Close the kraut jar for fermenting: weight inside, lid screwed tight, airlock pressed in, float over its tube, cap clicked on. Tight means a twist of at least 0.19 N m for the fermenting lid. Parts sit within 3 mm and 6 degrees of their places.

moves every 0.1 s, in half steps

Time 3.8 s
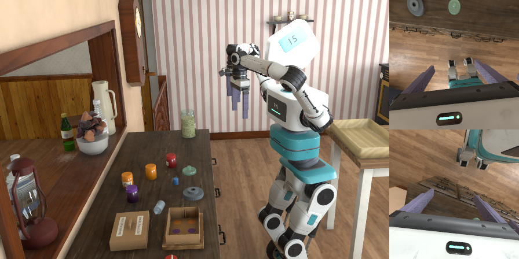C520 R544638742500600500525500403128e577584809 L544636668500600500474500597128e591583611

hold
B500500498
B500500492
B500500483
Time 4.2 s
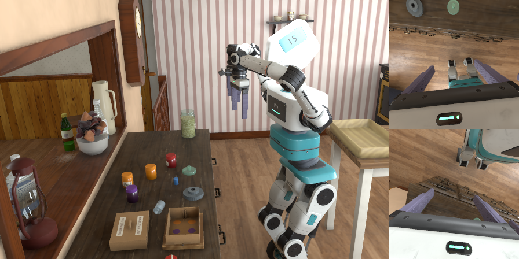C520 R544638744500600500524500403128e578584809 L543636669500600500476500597128e590583612

B500500474
B500500467
B500500460
R502500501 L499500502 B500500452
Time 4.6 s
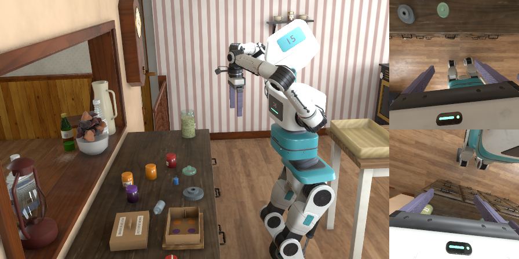C520 R549638753500600500513500401128e588584814 L540636679500600500487500599128e581583616

B500500445
R500500503 B500500440
B500500435
B500500430
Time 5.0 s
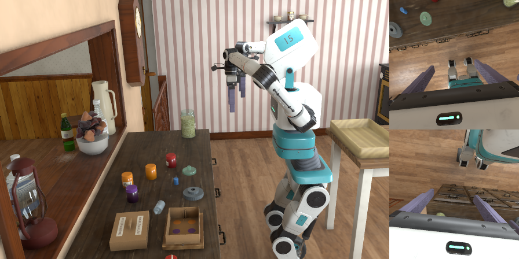C520 R560638768500600500493500400128e609585820 L536636697500600500506500600128e565583627

L502500501 B500500426
B500500424
B500500422
B500500420
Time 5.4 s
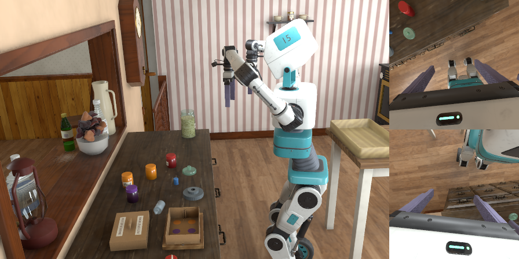C520 R577638783500600500470500405128e637585821 L537636720500600500530500595128e548583644

B500500419
B500500420
B500500422
B500500425
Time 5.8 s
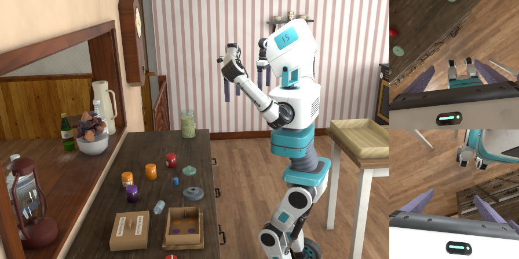C520 R597638793500600500447500415128e665585816 L543636742500600500553500585128e536583666

B500500428
B500500431
B500500436
B500500442
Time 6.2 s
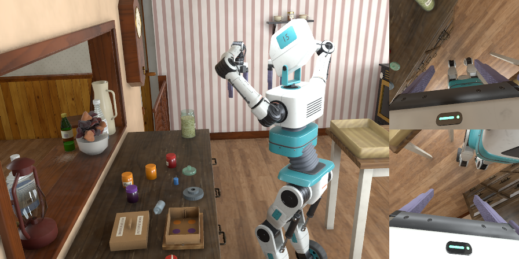C520 R616638798500600500431499428128e688585805 L553636759500600500569500572128e529583687

B500500448
B500500454
B500500461
L498500499 B500500469
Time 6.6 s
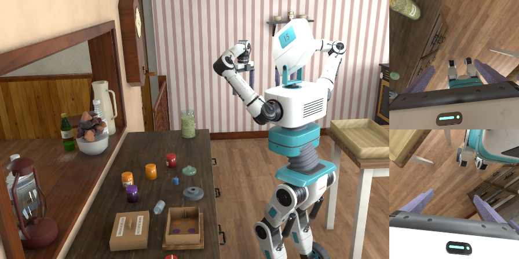C520 R629638799500600500422500438128e702585796 L561636769500600500578500562128e528583702

R498500499 B500500477
B500500485
R497500500 L498500499
B505500499
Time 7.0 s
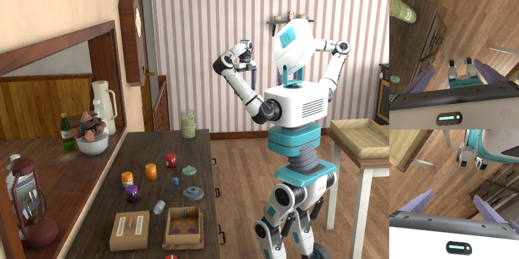C520 R632638799500600500419500441128e706584792 L563636771500600500581500559128e527583706

B516500500
B529500500
B541500500
B551500500
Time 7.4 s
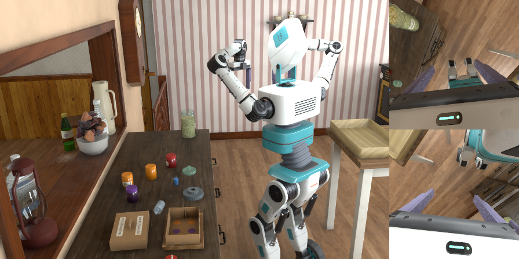C520 R623638810500600500419500441128e699584801 L554636783500600500581500559128e520583716

B557500500
B561500500
B561500500
R500500500 B558500499
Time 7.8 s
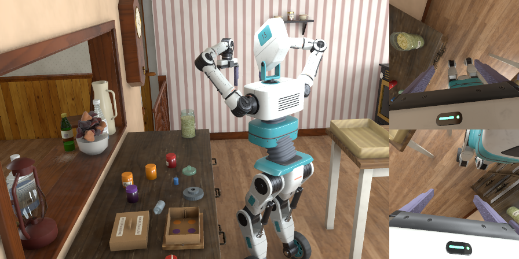C520 R607638832500600500419500441128e683584823 L538637805500600500581500559128e505583737

B553500499
B545500500
B535500500
B523500500
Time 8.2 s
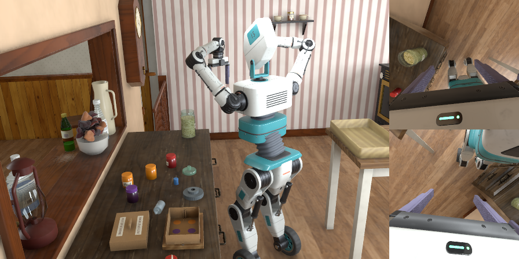C520 R596638848500600500419500441128e671584839 L527637820500600500581500559128e492583754

B510500500
B501500505
B499500514
B500500526
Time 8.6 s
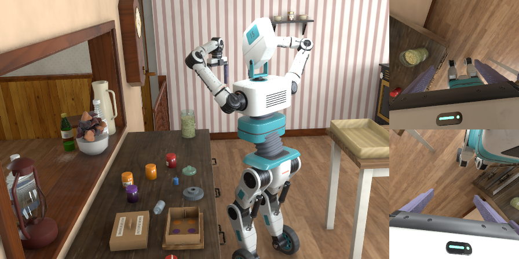C520 R593638848500600500421500439128e668584843 L525636818500600500579500561128e491583754

B500500537
R497500500 B500500547
L500500497 B500500556
R498500499 B501500564
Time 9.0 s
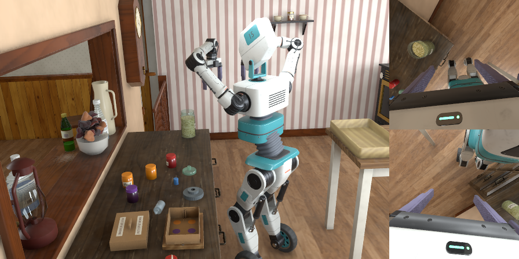C520 R579638847500600500432500427128e655584852 L516636807500600500568500573128e492583740

L498500499 B501500569
B500500573
B500500575
B500500576
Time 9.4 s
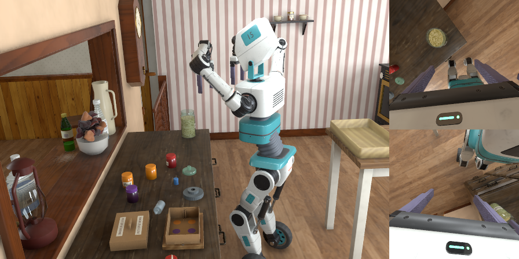C520 R558638841500600500450500413128e631584864 L506636788500600500550500587128e498583717

B500500574
B500500571
B500500566
B500500559
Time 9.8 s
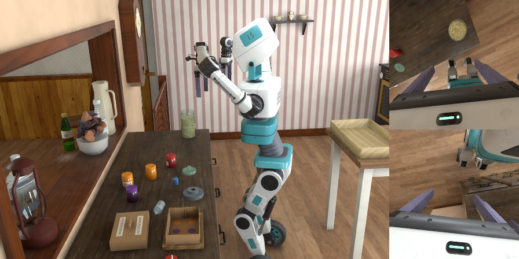C520 R540638832500600500470500405128e606584870 L500636769500600500530500595128e509583697

B500500551
B500500541
B500500531
R502500501 L500500503 B500500520
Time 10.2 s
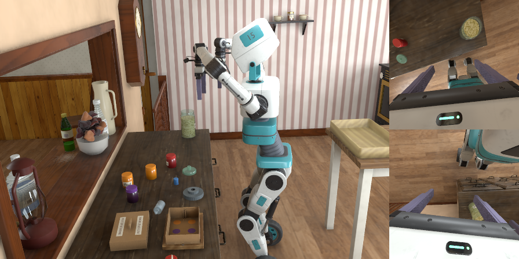C520 R531638825500600500481500402128e591584870 L500636758500600500519500598128e517583687

hold
hold
hold
hold
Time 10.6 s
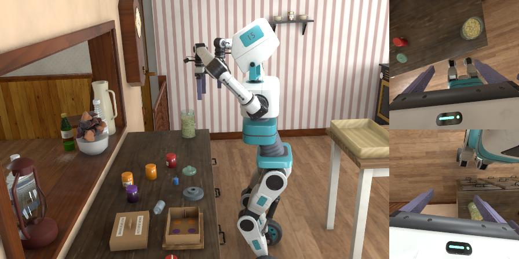C520 R531638825500600500482500402128e589584870 L500636758500600500518500598128e518583686

R500500500
hold
hold
R495506497496506502500 L497506488500498500460
R487514493492514504500 L494516471500496500460
